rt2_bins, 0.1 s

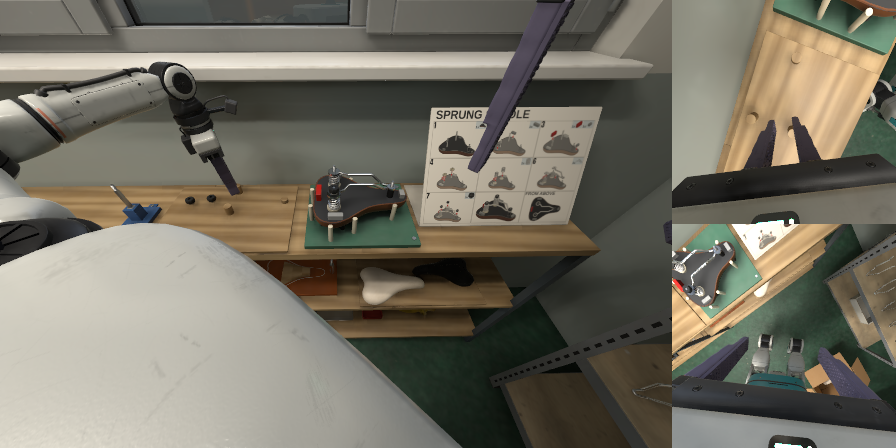R 372 10 352, 0 0 -100, 0 -100 0, 128. L 314 608 83, 9 -5 -99, -33 -95 1, 30. Base. Camera 130 53 465, 51 46 -73, 67 -75 0

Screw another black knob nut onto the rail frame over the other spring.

0 128 128 128 128 128 128 0 119 144 122 128 126 146 195 128 128 128
